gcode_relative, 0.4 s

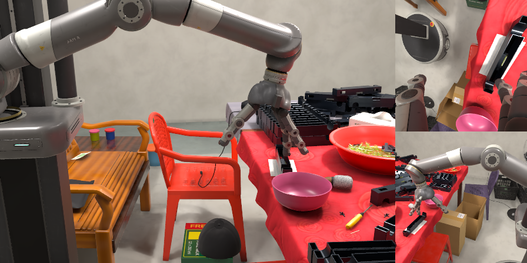R 36 673 98, 2 -24 -97, -11 97 -24, 152, tips 0 -93 176, 30 125 157, 0 91 178, -30 125 157. Camera 1187 446 514, -95 5 -31, 6 100 -2

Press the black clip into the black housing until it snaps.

G91 G1 X0.0 Y-0.9 Z-15.8
